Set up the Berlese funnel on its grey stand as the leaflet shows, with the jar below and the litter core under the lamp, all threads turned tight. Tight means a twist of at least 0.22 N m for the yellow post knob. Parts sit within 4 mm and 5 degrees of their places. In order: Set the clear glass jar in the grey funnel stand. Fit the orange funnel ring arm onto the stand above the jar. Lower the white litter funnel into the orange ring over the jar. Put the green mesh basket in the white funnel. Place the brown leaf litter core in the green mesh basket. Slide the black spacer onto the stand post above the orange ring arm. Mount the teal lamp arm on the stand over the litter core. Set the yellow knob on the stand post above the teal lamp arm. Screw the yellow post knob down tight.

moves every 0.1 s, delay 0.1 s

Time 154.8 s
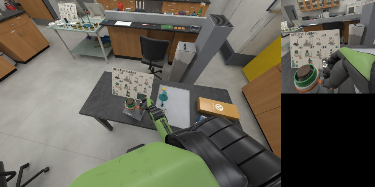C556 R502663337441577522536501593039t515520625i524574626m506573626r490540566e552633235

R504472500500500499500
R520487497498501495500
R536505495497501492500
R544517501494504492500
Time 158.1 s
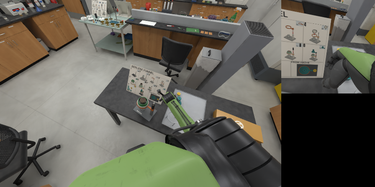C556 R549679358470594516573512567039t515520625i524574626m506573626r490540566e574627264

R520504509498508499500t500487500i500513500m500513500
R528506514498511498500
R534507516497514498500
R536506516497516498500
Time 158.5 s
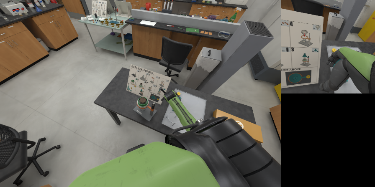C556 R560681363475595517583512554063t515508625i524586626m507586626r490540566e575625270

R537505515497517498500
R536503512497517498500
R535502510497517498500
R533501508497517498500
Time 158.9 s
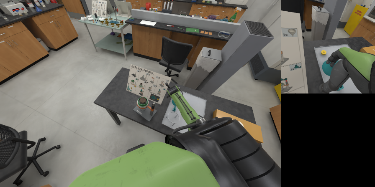C556 R575684369482597518595512530065t515507625i524587626m507586626r490540566e575622280

R532500506497517498500
R530501503497517498500
R528502500497516499500
R524505499499515499500
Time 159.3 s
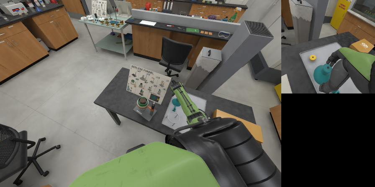C556 R590685371489598518599511502065t515507625i524587626m507586626r490540566e574618288

R520507498500514500500
R515507498500511500500
R511505499500507500500
R506503499500503500500
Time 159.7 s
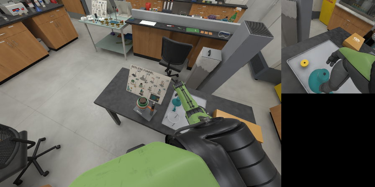C556 R595688370491598519599511488065t515507625i524587626m507586626r490540566e573616293

hold
hold
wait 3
R499499500
hold
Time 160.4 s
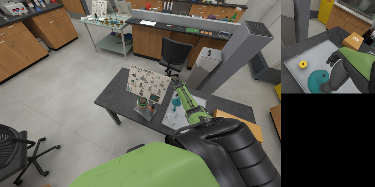C556 R596688370491598519599511488065t515507625i524587626m507586626r490540566e573616293

hold
hold
R500507500500497501500
R501514501500495501500
R501515500500494501500
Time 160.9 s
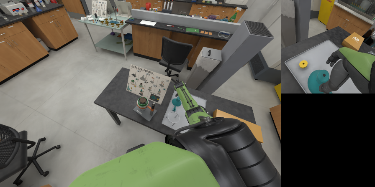C556 R596691371490598519599512492065t515507625i524587626m507586626r490540566e572616293

R500514500500494501500
R500513499500494501500
R500511500500494501500
R500510500500495501500
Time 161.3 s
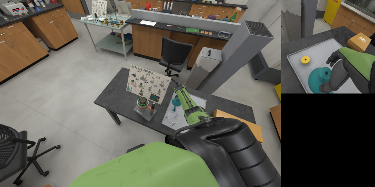C556 R596696370487598518599513500065t515507625i524587626m507586626r490540566e571617294

R500509500501496501500
R500505500
R500501500500499500500
hold
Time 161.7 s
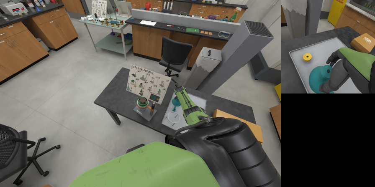C556 R596699371485597517599514505065t515507625i524587626m507586626r490540566e570617294

Rt500503500i500497500m500496500
Rt500504500i500496500m500495500
Rm500495500
Rt500504500i500496500m500495500
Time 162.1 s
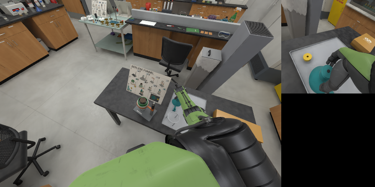C556 R596699371485597517599514505058t515510625i524583626m506582626r490540566e570617294

Ri500496500m500495500
Rt500503500i500496500m500495500
Rt500504500i500495500m500494500
Rt500504500i500495500m500495500
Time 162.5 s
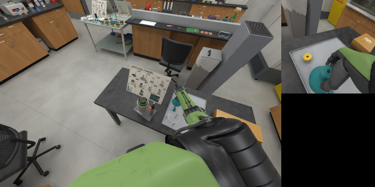C556 R596699371485597517599514505050t515513625i524579626m506576626r490540566e570617294

Rt500504500i500494500m500494500
Rt500504500i500494500m500497500
Rt500505500i500494500m500500499
Rt500501500i500494500
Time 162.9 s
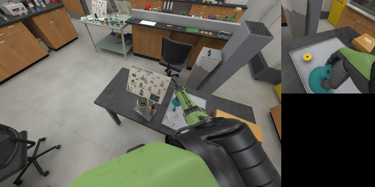C556 R596699371485597517599514505039t515518625i524571626m506572626r490540566e570617294

Rt500502499i500498499m500498499
Rt501516497i499492498m500491498r500500499
Rt502528493i498487496m499487496r500500497
Rt502525494i499488497m499489497
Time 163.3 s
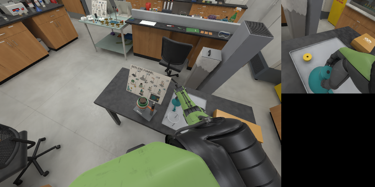C556 R596699371485597517599514505036t515519624i524569625m506570625r490541565e570617294

Rt502528492i498487496m499488496r500500497
Ri498486496m500487496r500500497
Rt503528492
Rt503529492i499485496m500486495r500500497
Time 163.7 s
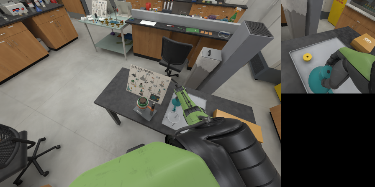C556 R596699371485597517599514505035t515520624i523570625m506570625r490541561e570617294

Rt503529491
R500499500t503531491i498484496r500501497
R499492500500502499500t503531490m499485494
R499485500500503499500t503532490i498483495r500501498
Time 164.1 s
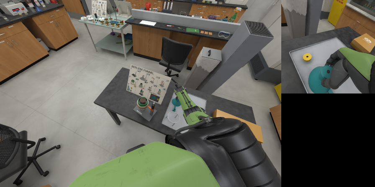C556 R596698370486598517599513504035t515520624i524570626m506570625r490541558e571617293

R499483501500503498500i498483495r500501498
R499484500500503499500t503534488i498482494m500483493
R499490500500502499500t504537487i497481494m500482493r500501499
R499497500
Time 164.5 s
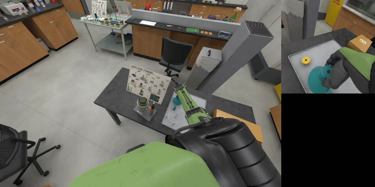C556 R596692371489598518599511500034t515521624i524569625m506570625r490543556e573617291

hold
hold
hold
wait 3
B500500504
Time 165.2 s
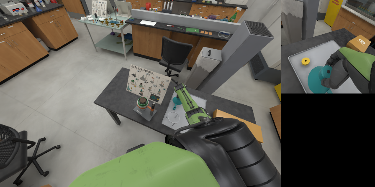C556 R596692370489598518599511500034t515521624i524569625m506570625r490543556e573617291

R499499500 B500500512
B500500518
B500500515
hold
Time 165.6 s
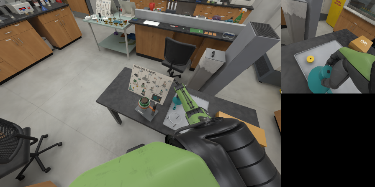C556 R596692370489598518599511500034t515520624i524569625m506570625r490543556e573617291

hold
hold
hold
hold
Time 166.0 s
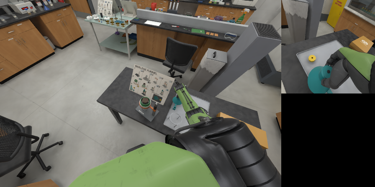C556 R596692370489598518599511500034t515521624i524569625m506570625r490543556e573617291

hold
R494488498498498499500
R487476495497495497500
R481465491496493496500
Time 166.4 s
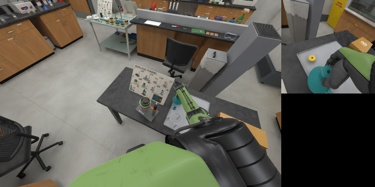C556 R593687369491598515600509503034t515521624i523569625m506570625r490543556e575617289

R476459488495491496500
R471456487496489496500
R468458486496486497500
R465462488497484498500
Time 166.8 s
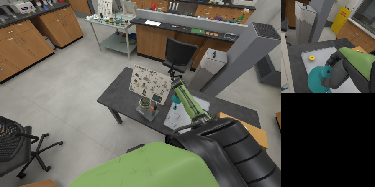C556 R582668363495600508598503519034t515521624i523569625m506570625r490543556e580618282

R462466490499482500500
R459470494500481501500
R457474497500481502500
R456476500500481503500
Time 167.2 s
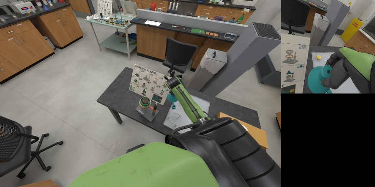C556 R563654360491599506587505549034t515521624i523569625m506570625r490543556e579620279

R456476501500481503500
R456476501500481503500
R455475500500482503500
R456474499501482503500
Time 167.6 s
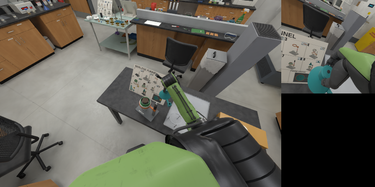C556 R544643360486599503570508571034t515521624i523569625m506570625r490543556e570623281

R457474498501481503500
R459476497500481502500
R463478495499481501500
R466480494499481500500
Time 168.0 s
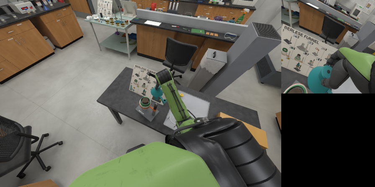C556 R530634358484599500550509586034t515521624i523569625m506570625r490543556e558626285

R467482494499481500500
R468488492499483500500
R470493489500485501500
R475498488500488502500
